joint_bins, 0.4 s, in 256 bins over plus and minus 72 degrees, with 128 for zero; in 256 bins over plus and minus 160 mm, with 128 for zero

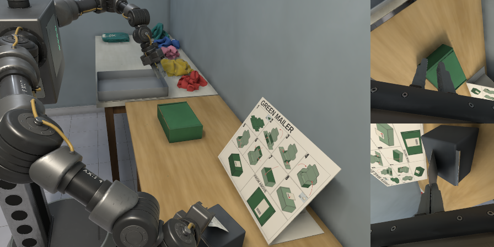R joints 78 81 -113 62 -9 58 -14, 497 -635 951, 57 62 -54, -56 -19 -81, 0. L joints 98 45 -105 115 -58 -16 23, 556 231 983, 38 -22 -90, 63 -64 43, 20. Torso joints 770. Base. Camera 297 -1086 1529, 25 82 -52, 96 -26 5

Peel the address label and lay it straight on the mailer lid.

147 130 125 131 105 126 118 1 128 128 128 128 128 128 128 46 128 128 128 128
